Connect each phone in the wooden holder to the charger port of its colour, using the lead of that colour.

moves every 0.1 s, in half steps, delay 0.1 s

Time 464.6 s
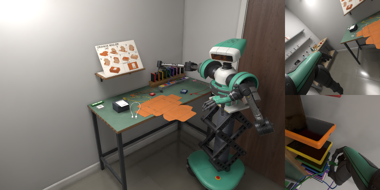C524 R558682833575544549443506582001t518536606i521557608m506545562r489544556l478542550e611653752 L602657528473596506594527480096t515512623i521394624m504394625r487393622l472396602e683686523

R500494500t502507497i499493496
R500494500t500506498i501496498
Rt499505497
Rt499504498i501497498m500500501r500499500
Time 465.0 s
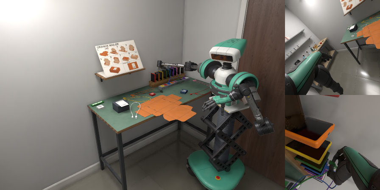C524 R558681833575544549443506582002t520535607i518558608m506545562r489544556l478541551e611653752 L602657528473596506594527480096t515512623i521394624m504394625r487393622l472396602e683686523

Rm500499502r500499501l500500501
Rt499504498
Rt499503499i500497499m500499502r500499502l501499502
Rm500500502
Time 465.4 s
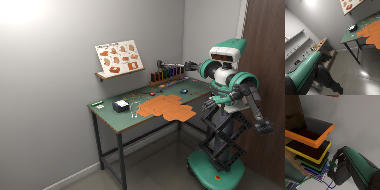C524 R558681833575544549443506582001t519535607i519559608m506544564r490543557l478541552e611653752 L602657528473596506594527480096t515512623i521394624m504394625r487393622l472396602e683686523

Rm500500503r500499502l501499502
R500498500501498498500t501504498
R500500500502492491500t501506497i501495497m500499500r500500499
R500504500502486484500m500500498r500501498l500501499
